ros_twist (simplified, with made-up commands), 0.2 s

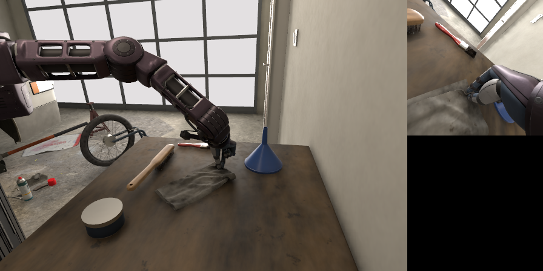R 567 -365 17, 1 1 -100, 79 62 2, 0, tips 11 31 105, 21 41 105, 5 41 106, -8 34 53, -18 33 48. Camera 213 -872 381, 47 79 -40, 85 -53 -4

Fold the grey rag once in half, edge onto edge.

twist: {linear: {x: -0.001, y: 0.001, z: 0.005}, angular: {x: 0.00, y: 0.00, z: 0.00}}
gripper: {position: 0.000}
thumb: {thumb_x: 0.000, thumb_y: 0.000, thumb_z: 0.000}
index: {index_x: 0.000, index_y: 0.000, index_z: 0.000}
middle: {middle_x: 0.000, middle_y: 0.000, middle_z: 0.000}
ring: {ring_x: 0.000, ring_y: 0.000, ring_z: -0.008}
little: {little_x: -0.002, little_y: 0.003, little_z: -0.011}
